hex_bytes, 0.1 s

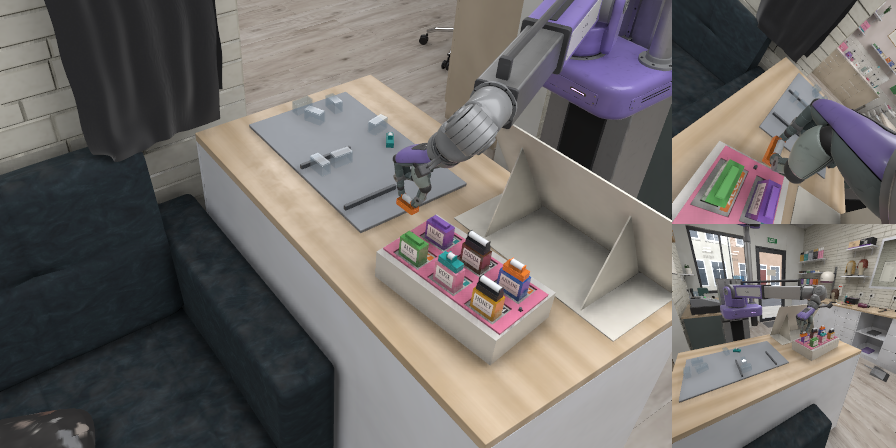R 143 824 1034, 0 100 0, -60 0 80, 6, tips 15 29 121, 15 67 123, 7 32 71, -8 28 64, -17 31 57. Base. Camera 1869, 1 65 76, 100 -1 0

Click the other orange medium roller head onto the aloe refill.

87A72E7F27F57F87BCFFF800800800800800800800800800800800800800800800800800800
